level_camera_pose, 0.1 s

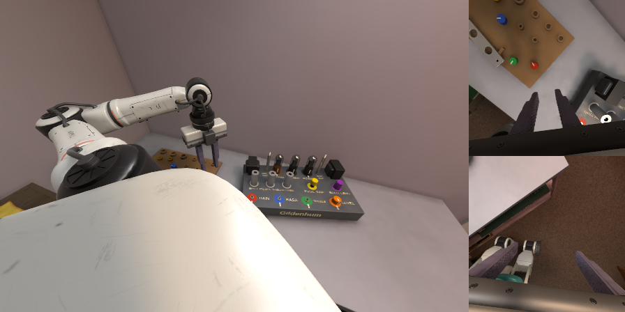R 352 244 -193, 0 100 0, 47 0 -88, 128. L -89 390 409, 1 100 0, 86 -1 51, 37. Base. Head 62 40. Camera 1337, 0 64 77, 100 0 0
R588561202500600500547500412128 L478598352501600500586499551037 B500500500 E500500

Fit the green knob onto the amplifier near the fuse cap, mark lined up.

L465598355500600500578500563037
